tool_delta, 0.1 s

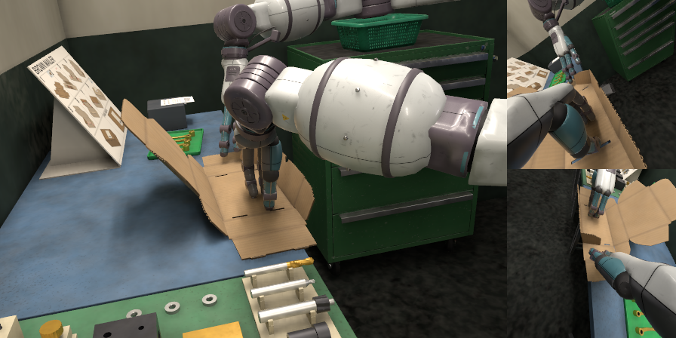R -42 337 1126, 13 93 35, -32 37 -87, 35, tips 72 128 92, 38 177 119, 6 189 125. L -10 370 780, 0 100 1, 24 1 -97, 38, tips 21 -29 153, 30 -87 155, 6 -87 154. Base. Camera 1243, -3 38 92, 100 9 0

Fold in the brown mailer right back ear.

R464511499500504511501i500501499m499500500 L500501512499500500504t500501500i500496501m500499500 B500500500
